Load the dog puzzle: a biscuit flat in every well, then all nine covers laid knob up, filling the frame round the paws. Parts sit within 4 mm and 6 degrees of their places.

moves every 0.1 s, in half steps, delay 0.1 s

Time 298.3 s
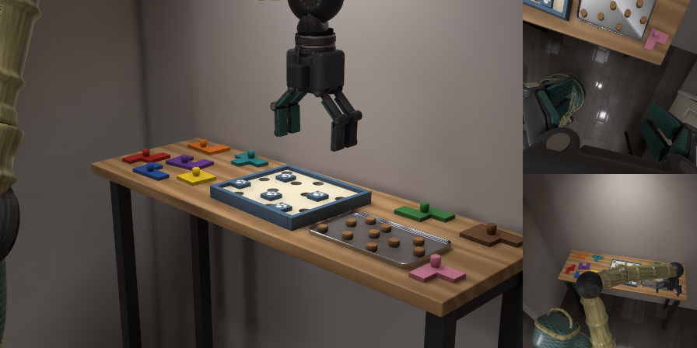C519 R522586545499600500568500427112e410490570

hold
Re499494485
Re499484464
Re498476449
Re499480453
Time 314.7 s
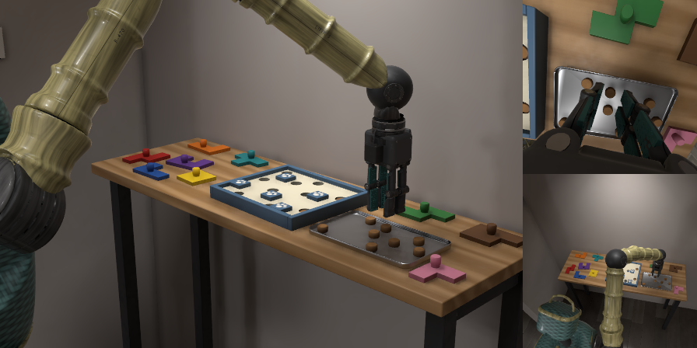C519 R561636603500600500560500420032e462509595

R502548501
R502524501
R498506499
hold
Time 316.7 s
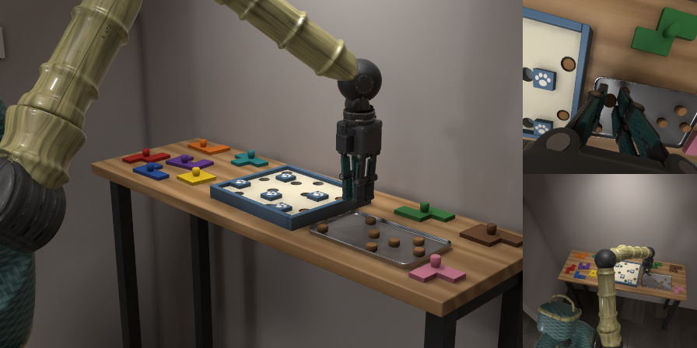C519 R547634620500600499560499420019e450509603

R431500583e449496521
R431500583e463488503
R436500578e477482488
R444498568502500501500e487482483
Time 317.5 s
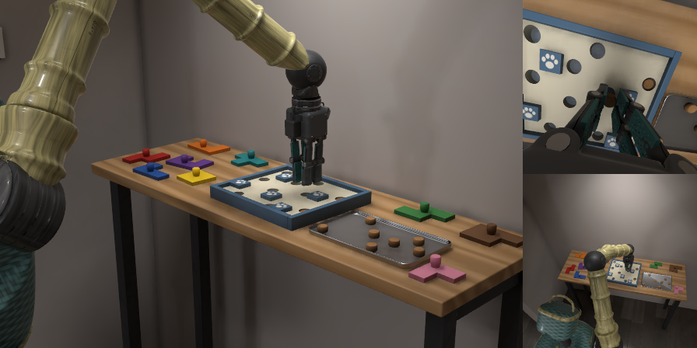C519 R524634648500600500560499420019e436505606

hold
hold
R500512500
R498526499
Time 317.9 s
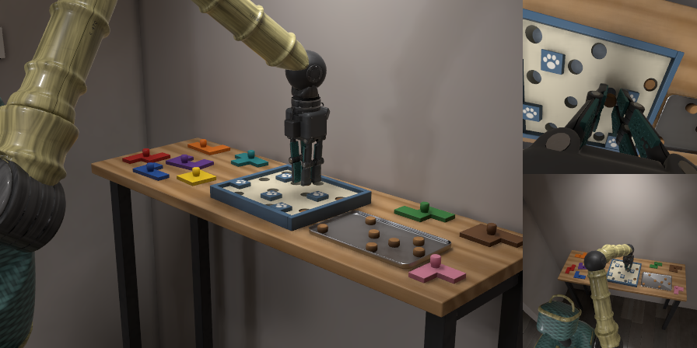C519 R524635648500600500560500420019e436505606

R500526500
R500512500
R498504499
R498502499500500500513
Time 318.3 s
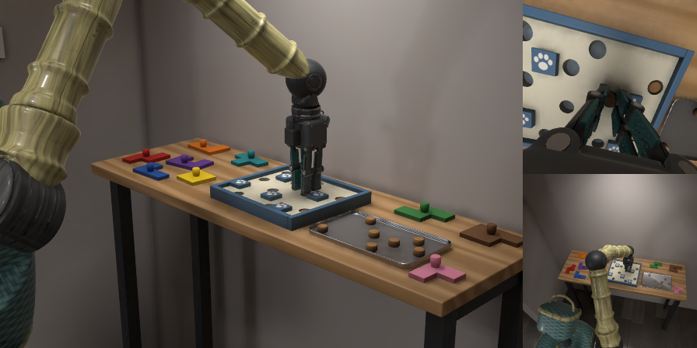C519 R524639648500600500560500420019e438507607

hold
hold
R500500500
R500498500
R500492500
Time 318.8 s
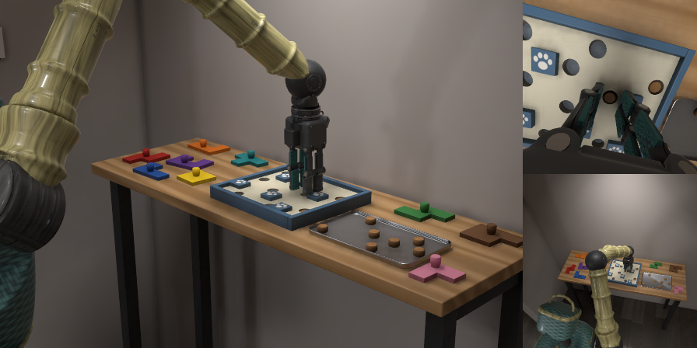C519 R524639648500600500560500420032e438507607

R501484496
R509480486
R518482470
R530490447
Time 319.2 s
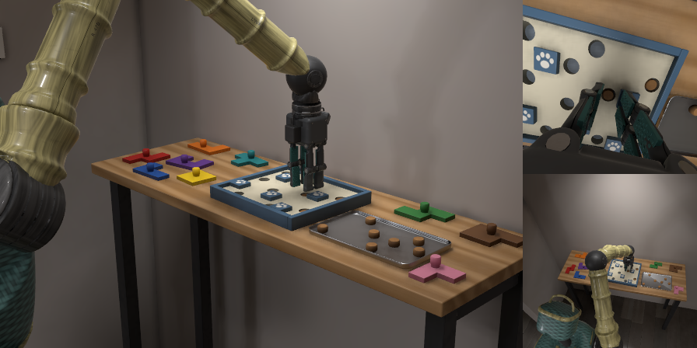C519 R525637647500600500560500420032e438505605

R541496427
R550500413e538488462
R550500411
R550500411
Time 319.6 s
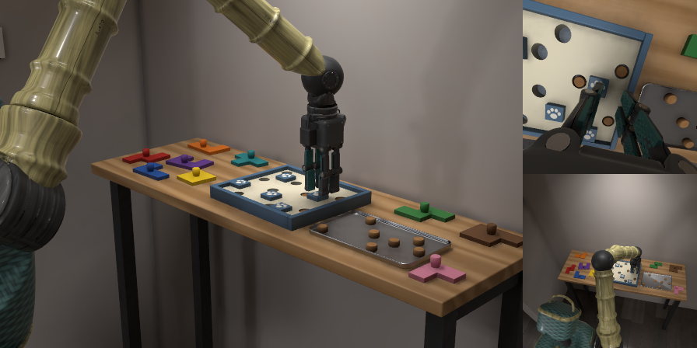C519 R533635632500600500560500420032e445503598

R553500410
R553500408
R550500411
R546498418e535500463
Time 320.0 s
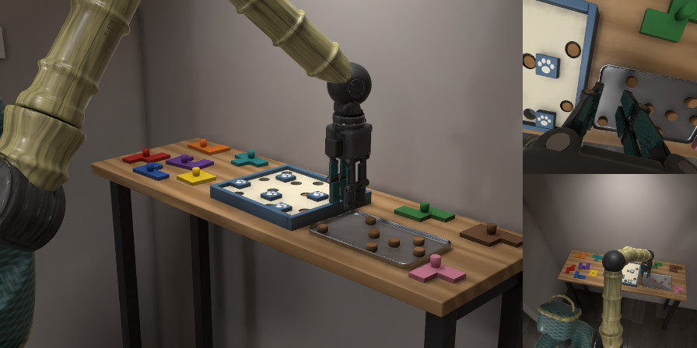C519 R545636613500600500560500420032e455501587

R540498429
R529500449
R516500470
R506500487
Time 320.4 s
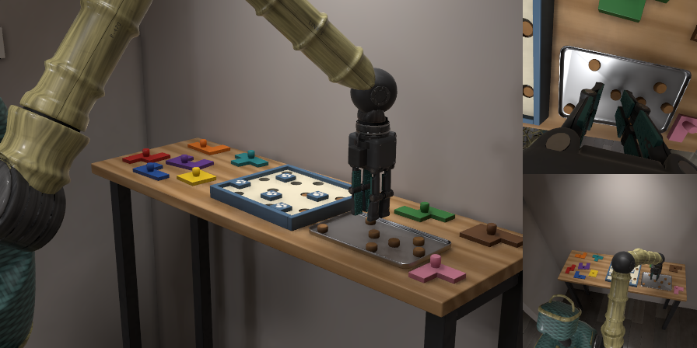C519 R554635597500600500560501420032e462501578

hold
hold
R500498500
hold
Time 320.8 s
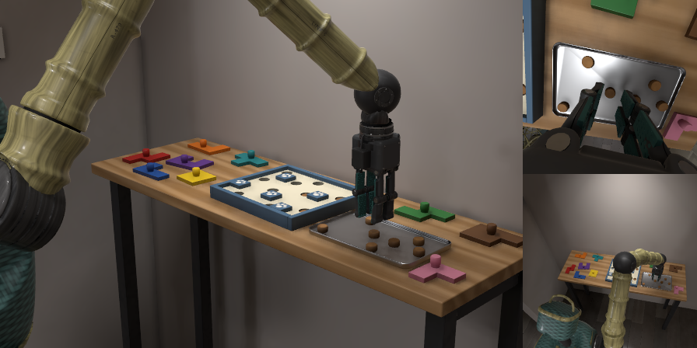C519 R554636596500600500560500420032e463501578

hold
R499498502
hold
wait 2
R500526500
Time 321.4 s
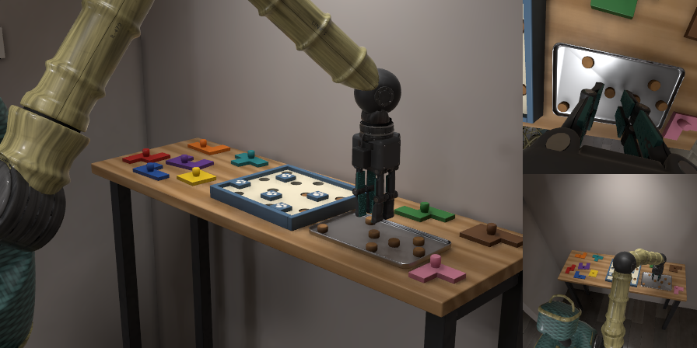C519 R555635596500600500560500420032e462501578

R499550502
R501548503
R500524500
R498506499
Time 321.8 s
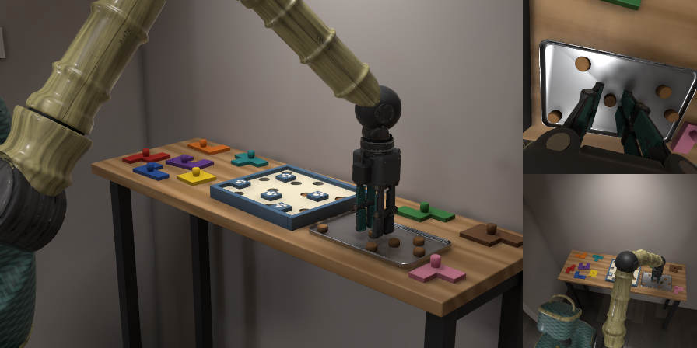C519 R555644596500600500560500420032e467504579

R498502499
R500502500
hold
R498498499500500500484
